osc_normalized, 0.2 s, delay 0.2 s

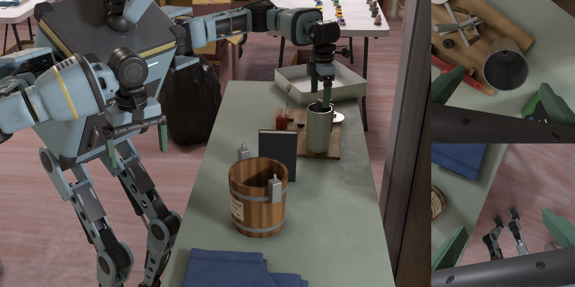R 440 -220 307, 0 0 -100, -31 -95 0, 110. L 458 504 199, 0 -1 -100, 77 -63 1, 110. Base. Camera 1276 -840 902, -60 63 -49, 73 68 -3

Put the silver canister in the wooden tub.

[0.000, 0.000, 0.000, 0.000, 0.000, 0.000, -1.00, 0.018, -0.005, -0.127, 0.000, 0.000, 0.000, -1.00, 0.000, 0.000, 0.000]
